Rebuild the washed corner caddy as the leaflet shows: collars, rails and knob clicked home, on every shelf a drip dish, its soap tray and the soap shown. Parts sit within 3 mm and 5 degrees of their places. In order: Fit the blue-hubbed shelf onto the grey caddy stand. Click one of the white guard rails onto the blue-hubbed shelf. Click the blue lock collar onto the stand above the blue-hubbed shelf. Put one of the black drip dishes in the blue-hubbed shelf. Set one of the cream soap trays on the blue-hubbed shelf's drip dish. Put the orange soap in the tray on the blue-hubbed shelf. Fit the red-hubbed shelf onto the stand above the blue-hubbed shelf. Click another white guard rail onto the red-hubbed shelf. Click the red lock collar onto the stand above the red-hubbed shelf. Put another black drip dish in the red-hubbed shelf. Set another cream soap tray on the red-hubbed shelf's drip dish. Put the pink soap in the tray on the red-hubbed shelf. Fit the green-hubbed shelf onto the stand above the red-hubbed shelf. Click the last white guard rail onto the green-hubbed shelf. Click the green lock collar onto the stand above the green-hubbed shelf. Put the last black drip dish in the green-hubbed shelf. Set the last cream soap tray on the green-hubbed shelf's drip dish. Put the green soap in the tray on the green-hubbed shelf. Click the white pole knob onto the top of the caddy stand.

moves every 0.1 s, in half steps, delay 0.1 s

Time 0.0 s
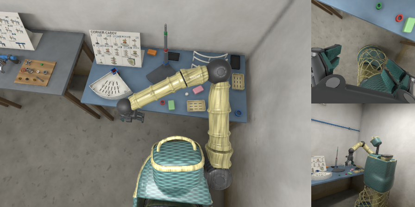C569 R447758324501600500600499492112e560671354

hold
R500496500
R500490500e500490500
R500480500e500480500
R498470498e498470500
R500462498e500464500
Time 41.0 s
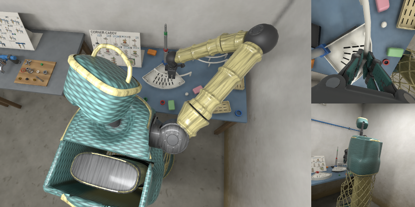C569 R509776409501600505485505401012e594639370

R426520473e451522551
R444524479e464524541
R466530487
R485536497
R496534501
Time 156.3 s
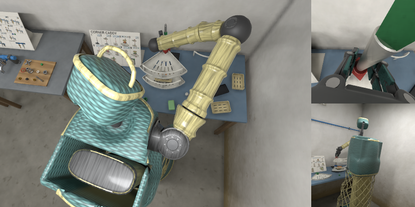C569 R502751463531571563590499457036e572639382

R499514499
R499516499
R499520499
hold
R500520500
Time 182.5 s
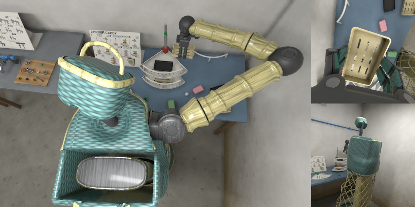C569 R528729430502600505483505402085e618649350

R419456480498496501500
R428470484
R434486490e467478540
R439502492e468488542
R447520494
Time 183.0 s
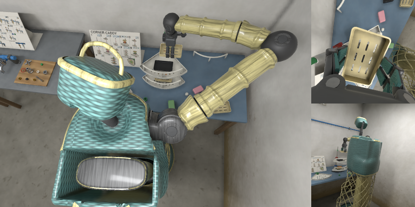C569 R508721425502600504486504401085e608639360

R454534495
R466550496
R475562500
R482580501
R488590502
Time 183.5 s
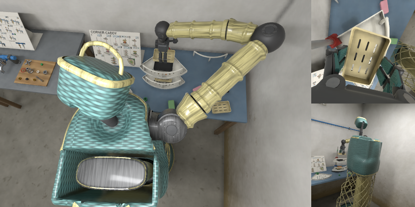C569 R498734425502600504486504401085e601639371

R495582503e492538527
R499568503e497536520
R500546500e498524513
R500528500e499514507
R500514500
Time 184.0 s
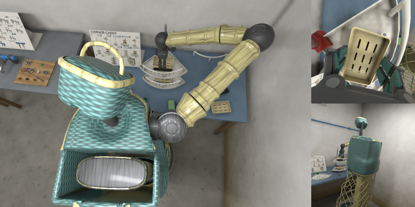C569 R497753425501600504486504401085e598648379

R498506501
hold
hold
R501500497
hold
hold
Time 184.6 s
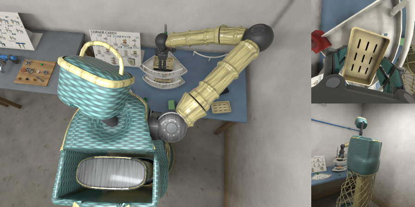C569 R497754425501600504486504401085e598649379

hold
R498500501
R498504501
R498516501
R500524500
R500522500
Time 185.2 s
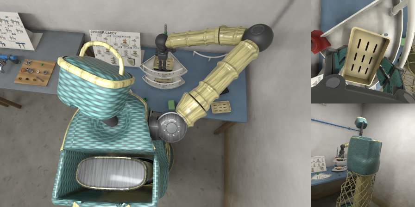C569 R497756425501600504486504401085e598649380

R498516501
R498508501
R498502501500500500513
hold
hold
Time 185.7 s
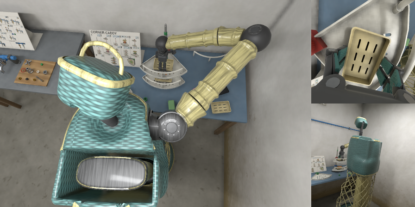C569 R497760426501600504486504401088e597651381

hold
hold
hold
R499480498
R498456496
R500436496
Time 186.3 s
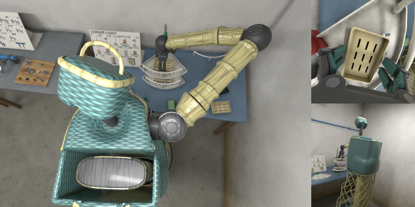C569 R497757426501600504486504401098e597650381

R505426493500498500503
R525418487500490500503e533478451
R543412479497480499500e548486433
R562410471497464499500
R569412468497450499500
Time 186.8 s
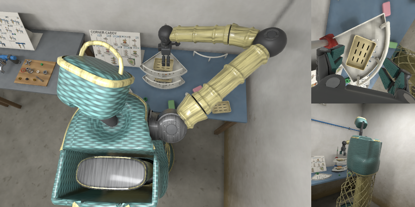C569 R503735422500600504497504400101e605644369

R565424469497450499500
R559438471496454497500
R557454474496458497500
R557468474497462499500
R558484473497466499500
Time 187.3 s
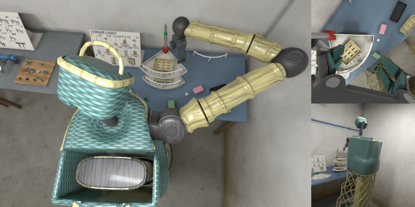C569 R521718414499600502540502408101e619646346

R558500473498466496500
R557518474498464496500
R555534475499464498500
R557552474499460498500
R555566475499454498500
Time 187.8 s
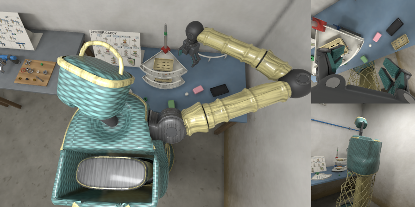C569 R537721407499600501569501427101e628657329

R553580476499448498500
R552592474498444496500
R550600475499442498500
R547604477501440497500
R545606478501440497500
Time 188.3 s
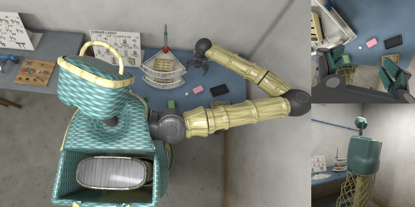C569 R551746400500600499596500471101e633672314

R543606479499440498500
R541608480500440500500
R541608483502440499500
R539604484502448499500
R534598486502458499500
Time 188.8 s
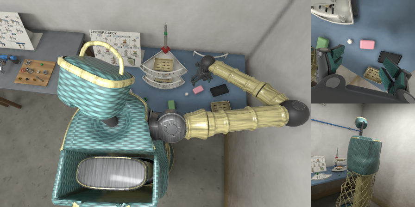C569 R563776395500600498596500528101e634681306

R525584491502472499500
R516566496502486499500
R507546501502494499500
R503528501e498502513
R500512500e497504504
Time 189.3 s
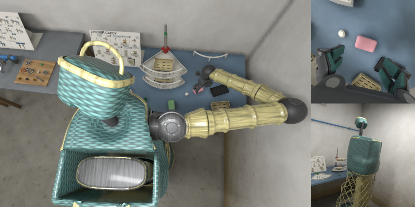C569 R569795393501600499589500546101e634682309

R498502501500500500500e498502501
hold
hold
R496520509
R493542517
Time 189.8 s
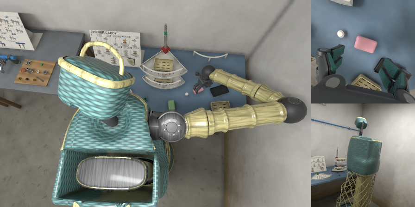C569 R569796394501600499589500546101e634683309

R493560520500502500500
R492568518e489500567
R492562515
R493548513
R496532509
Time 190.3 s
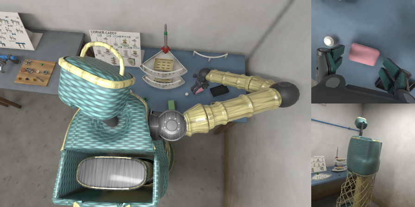C569 R567813399501600499589500545101e630681327

R496522505
R496510502
R498502501
hold
R498500501500500500469
hold
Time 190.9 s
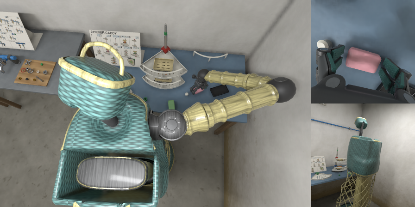C569 R566817400501600499589500545101e629681333

hold
R501498497
hold
hold
hold
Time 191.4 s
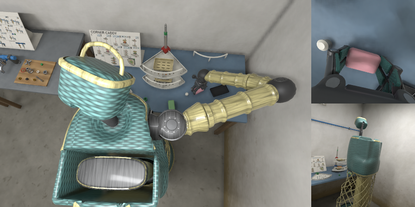C569 R566817400501600499589500545082e629681333

hold
hold
hold
R498498501
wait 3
R498476501
R498450501
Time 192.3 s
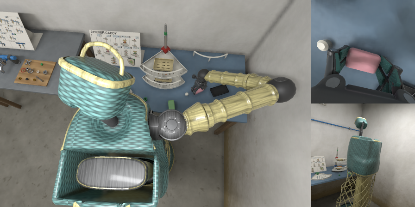C569 R566817400501600499589500545082e629681333

R497420499500502500500
R495398498500506500500
R494380501500510500500
R491374505500514500500
R489374506500516500500
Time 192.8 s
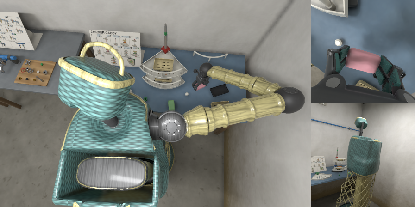C569 R566794400500600500591500541082e633679318

R487378505500518500500
R482380505498518501500
R477386508498516501500
R473396510500516500500
R470406512499514498500
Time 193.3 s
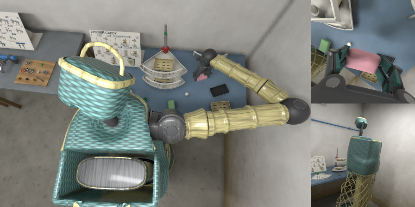C569 R562761402500600501597500526082e634679307

R466412514500514500500
R460420515500512500500e494468535
R456432515500512500500e491468543
R450444518500510500500e490462549
R448456521500510500500e487456552
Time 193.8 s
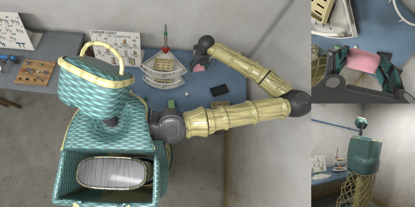C569 R552739405501600502599499514082e633671315

R445466520501510502500
R442476520501508502500
R441486521500508500500
R431498523500510500500
R420508529501512502500
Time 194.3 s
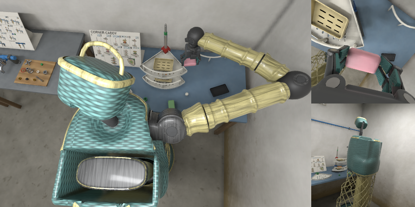C569 R537731411501600502600499505082e627659331

R404518536503514501500
R392524540503516501500
R389532539503516501500e429470617
R396536538502514504500e427488609
R417538531502510504500
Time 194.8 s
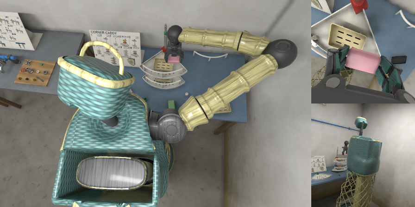C569 R511737420502600503600498491082e611647361

R438540524
R462544514
R484546509
R497538504
R500526500
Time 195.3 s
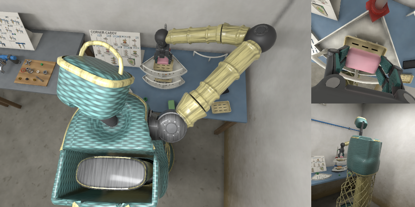C569 R496749426501600503599500486082e599648378

R500514500
hold
hold
R502498499
hold
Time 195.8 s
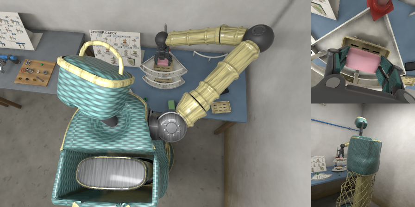C569 R496752426501600503599500487082e599649379

hold
R499500498501500497500
R499506498
R499516498
R500524500
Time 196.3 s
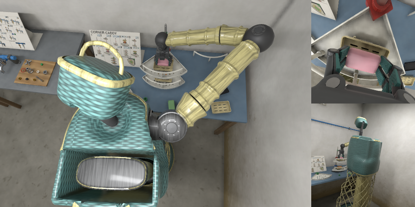C569 R497753426502600504599499487082e598649379

R501522502
R498516501
R498508501
R497504499500500500512
hold
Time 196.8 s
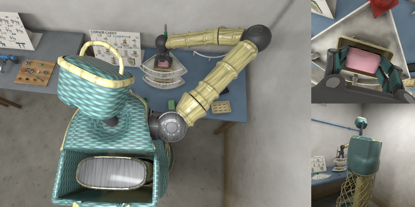C569 R497758426502600504599499486082e597651381

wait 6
R500500500
hold
R502500499
hold
hold
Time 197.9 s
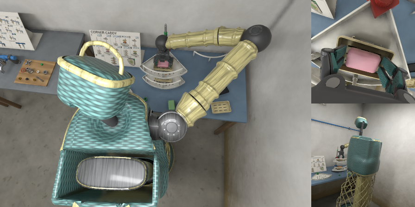C569 R497759426502600504599499486094e598652381

R497478499
R498456496e508484485
R498442496e510480481
R491438496500502500500e504476486
R473446496
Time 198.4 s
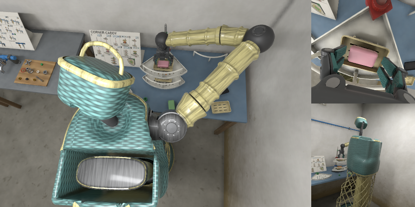C569 R497751425501600504599499486094e599649378

R450456495500506500509
R418466492499516498500
R391470488499526498500
R377478487498536501500
R374484486498542501500e396478572
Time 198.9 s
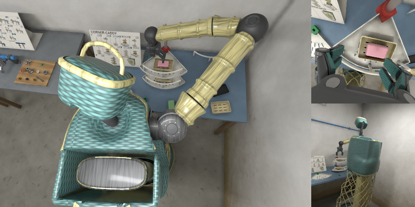C569 R480739423503600504597498474103e586639387

R377494487498542501500e394484568
R382502488499540503500e391484559
R382512488499540503500
R380522487499542503500
R381534489499542503500
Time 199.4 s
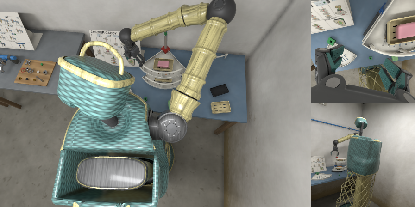C569 R447738420504600502579498439103e555633405

R384544487499542503500
R387552488500544504500
R387558488500544504500
R392566490499544503500
R397574490501544502500
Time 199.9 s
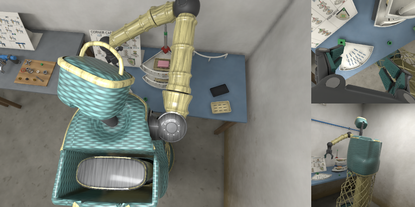C569 R415750416503600500548499412103e521638416

R401580489502544504500
R407582491502542504500
R418588492502542504500
R430590492502540504500
R448588492501532502500
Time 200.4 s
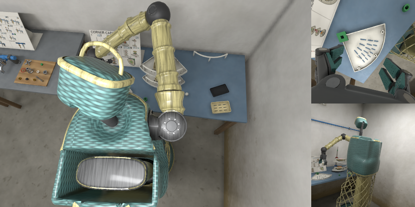C569 R388772413502600499508499400103e490651421

R465584494501522502500
R483578498502514504500
R496568497501508502500
R504550500503504501500
R504530500
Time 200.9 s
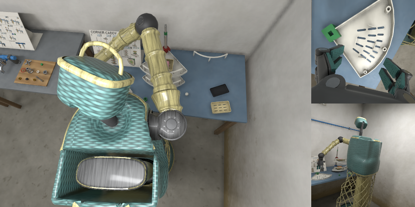C569 R380794411501600499488499401103e477666421

R504514500
hold
hold
hold
R510520497
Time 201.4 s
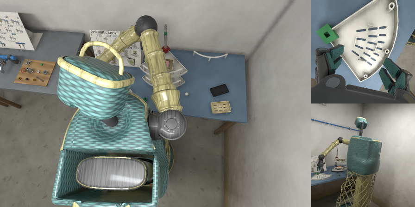C569 R380798411501600500488500401103e476668422

R518542495500498500500
R520560496
R520568496500498500500
R518564495
R514552497500498500500
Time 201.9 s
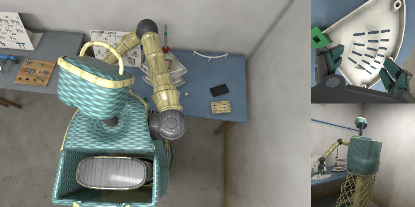C569 R384810410501600500489500401103e477676422

R511534499
R506522499
R503510501
R502504499
hold
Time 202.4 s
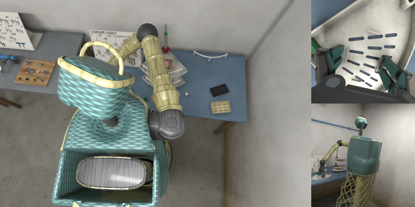C569 R387819410501600500490500400103e476682422

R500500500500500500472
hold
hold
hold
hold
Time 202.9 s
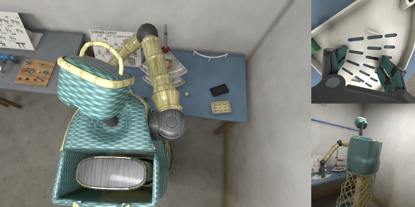C569 R387819410501600500490500400090e477682422

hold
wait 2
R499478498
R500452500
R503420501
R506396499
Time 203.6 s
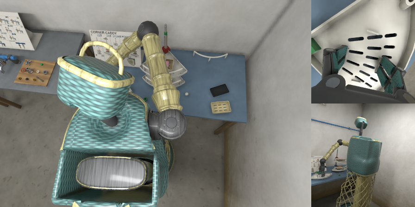C569 R387812410501600500490500401090e478678423

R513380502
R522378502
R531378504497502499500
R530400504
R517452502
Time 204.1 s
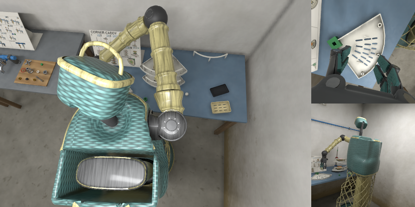C569 R393780411500600500489500401075e490655422

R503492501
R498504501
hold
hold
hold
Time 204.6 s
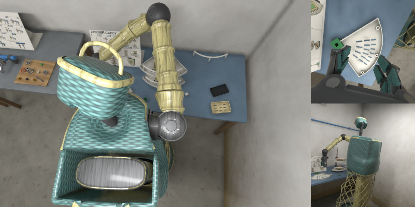C569 R394777411501600499489499401075e493651421

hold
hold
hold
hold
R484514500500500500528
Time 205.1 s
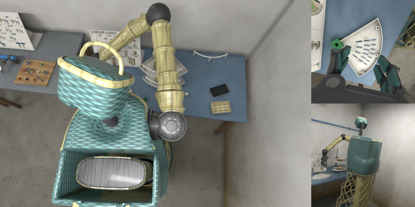C569 R394777411501600499489499401075e493652421

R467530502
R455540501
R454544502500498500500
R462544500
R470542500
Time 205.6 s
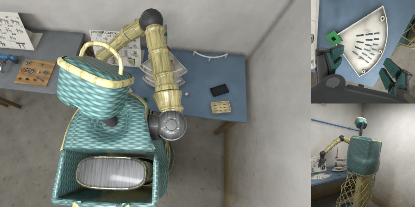C569 R384786411501600499490499401103e484659422

R482540501503500501500
R490540499
R497534499501498502500
R502526499
R503514501
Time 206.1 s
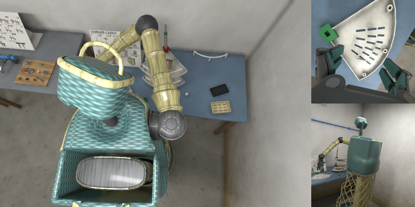C569 R381797411501600500491500400103e478667422

hold
hold
hold
R506520499
R513544500
R518562499
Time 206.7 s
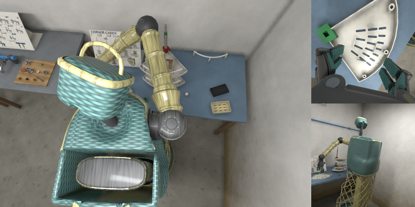C569 R381799411500600500491500400103e478670422

R520568499
R519562497
R514550497
R511534499
R506522499
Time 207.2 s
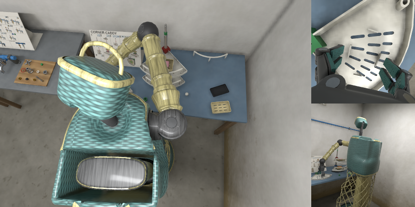C569 R386816411500600500491500400103e477680423

R503510501
hold
R500500500
R499500498500500500472
hold
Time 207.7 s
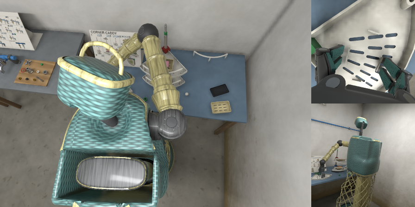C569 R387819411500600500491500400103e477682423

hold
hold
hold
hold
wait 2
R500478500
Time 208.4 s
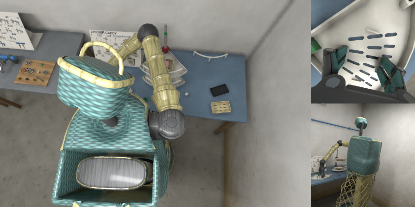C569 R387819411500600500491500400090e477682423

R501450502
R502418504500498500500
R502394504500494500500
R503376510500488500500
R503370510499480498500
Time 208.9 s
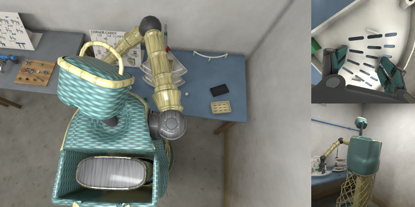C569 R387799412500600500494500400090e482670423

R504368512499478498500
R504368512499478498500
R504368512499476498500
R504368512499476498500
R502368512500476500500
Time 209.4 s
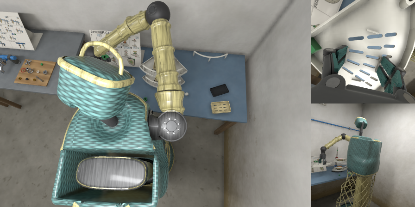C569 R388764415501600500516500401090e492649420

R502368512500476500500
R502368512499478498500
R503366514497478499500
R503368514498476501500
R505370513500476500500
